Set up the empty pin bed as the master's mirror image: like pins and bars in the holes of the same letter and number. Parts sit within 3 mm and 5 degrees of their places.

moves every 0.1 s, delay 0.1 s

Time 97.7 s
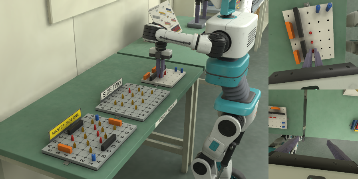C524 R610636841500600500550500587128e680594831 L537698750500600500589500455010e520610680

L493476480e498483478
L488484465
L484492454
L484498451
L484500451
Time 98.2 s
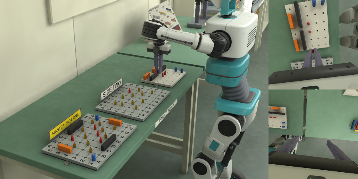C524 R610636841500600500550500587128e680594831 L532688736500600501589500455010e518603663

L483500452
L483500452e508502451
L484501452e511503453
L484500452e514507452
L484500451e518508453
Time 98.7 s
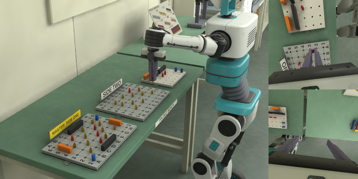C524 R610636841500600500550500587128e680594831 L523688709500600501589500455010e521605635

L484501454
L485501458
L488502465
L491504474
L494509483
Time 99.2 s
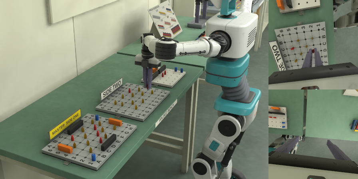C524 R610636841500600500550500587128e680594831 L515688686501600501589500455010e532611613

L497514491
L498517496
L499518499
L500514500500500501500
hold
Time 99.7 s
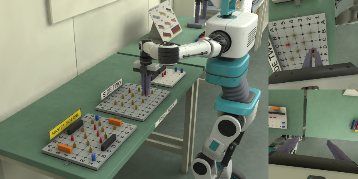C524 R610636841500600500550500587128e680594831 L513696681501600500589500455010e533614610

hold
hold
L500503501
L500506500
L500506499
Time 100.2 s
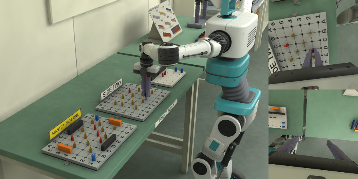C524 R610636841500600500550500587128e680594831 L514698681500600500589500455010e533615610

hold
L500501500
L501502501
L500505501
L500507500
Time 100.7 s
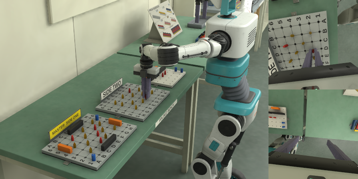C524 R610636841500600500550500587128e680594831 L514700681500600500589500455010e533615610

hold
hold
hold
L500500500500500500511
hold
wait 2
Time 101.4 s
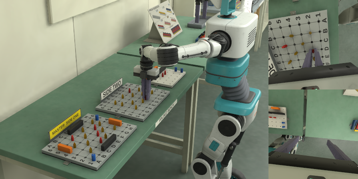C524 R610636841500600500550500587128e680594831 L514701681500600500589500455010e533616610

hold
hold
L500494500
L500483500e502492499
L501477505
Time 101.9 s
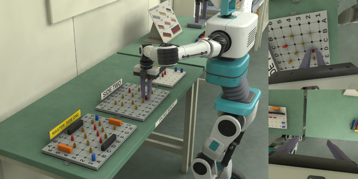C524 R610636841500600500550500587128e680594831 L514699681500600500589500455021e533615610

L504477513
L509483525
L514489538
L517495547
L518499549
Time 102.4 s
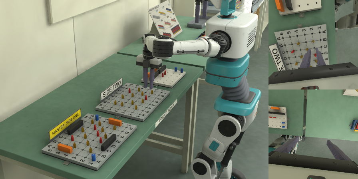C524 R610636841500600500550500587128e680594831 L518690694499600500589500455021e528610618

L518500549e481491549
L517500549e485491550
L517500549e489493551
L518500549e493495551
L518500549
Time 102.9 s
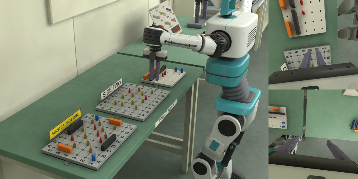C524 R610636841500600500550500587128e680594831 L528690721500600499589500455021e519605646

L518500548
L517500548
L517500549
L516501546
L515502541
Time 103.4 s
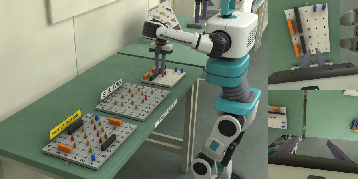C524 R610636841500600500550500587128e680594831 L538690747500600499589500455021e519605674

L511505530
L506508518
L502513508
L501519502e500507503
L500520500e500507503
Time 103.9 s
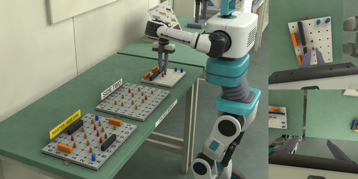C524 R610636841500600500550500587128e680594831 L542695759500600500589500455021e523608688

L500517500
L499511500
hold
hold
hold
L500500500500500500479
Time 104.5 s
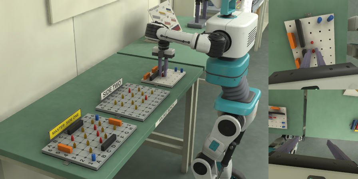C524 R610636841500600500550500587128e680594831 L542701759500600500589500455021e523612689

hold
hold
hold
hold
hold
L500494500
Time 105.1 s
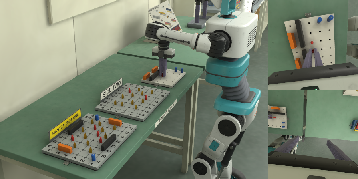C524 R610636841500600500550500587128e680594831 L542701759500600500589500455010e523611689

L500485500
L499477497
L496472492
L490475479
L481484463
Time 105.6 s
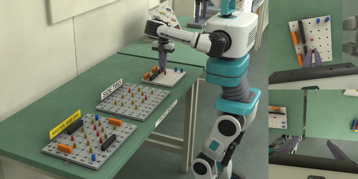C524 R610636841500600500550500587128e680594831 L541691756499600500589501455010e523607686

L476493453
L475498450e492496448
L475500450e496496448
L475500450
L474500449
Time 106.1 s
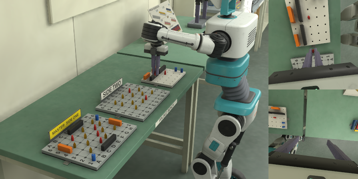C524 R610636841500600500550500587128e680595831 L528688731500600501589501455010e518603660

L475500450
L475501450
L475501450
L475500450e516506454
L475500450e518506458
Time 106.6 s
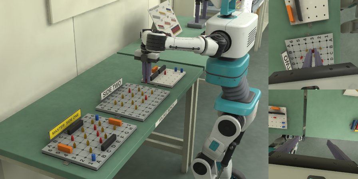C524 R610636841500600500550500587128e680594831 L512688700500600501589500455010e524608627

L476500452e519508462
L478501457e518509468
L482502464e515508476
L486505473e511504484
L490509482e507504490
